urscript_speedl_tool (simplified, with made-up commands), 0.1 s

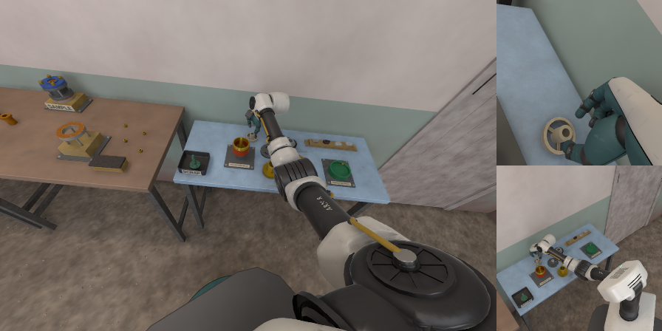R 67 591 659, 0 100 0, -50 0 87, 21, tips 15 22 124, 15 71 125, 7 44 74, -10 40 66, -21 39 60. Base. Head -30 45. Camera 656, 6 80 60, 100 -8 0

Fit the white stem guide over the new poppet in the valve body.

speedl(in_tool([0.001, 0.004, 0.088, 0.00, 0.00, 0.00]), a=5)
rq_move(200)
set_thumb([0.000, 0.000, 0.000])
set_index([0.000, 0.000, 0.000])
set_middle([0.000, 0.000, 0.000])
set_ring([0.000, 0.000, 0.000])
set_little([0.000, 0.000, 0.000])
set_base([0.000, 0.000, 0.00])
set_head([0.00, 0.00])
